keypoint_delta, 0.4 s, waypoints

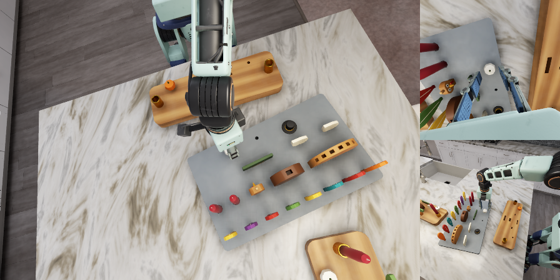R -57 614 187, 0 100 0, -41 -1 91, 51. Camera 700, -17 94 31, 98 17 0

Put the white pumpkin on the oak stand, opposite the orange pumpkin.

R500542499501500500501500500
